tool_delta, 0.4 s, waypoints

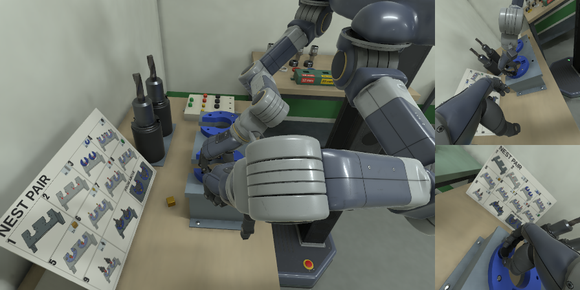R 10 487 461, 0 100 1, -100 0 3, 15, tips 8 29 123, 20 61 125, 4 58 125, -10 43 56, -22 42 51. L 45 365 258, 0 100 0, 30 0 -95, 73, tips 14 -3 124, 24 -90 125, 6 -91 125, -10 -40 66, -21 -39 60. Base. Camera 656, 2 64 77, 100 -3 0

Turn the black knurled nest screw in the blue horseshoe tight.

R503498499500501506485t516537483i501480491m501486492r500500500l501499501 L500500500t500500500i500499500m500500500r500500500l500500500 B500500500
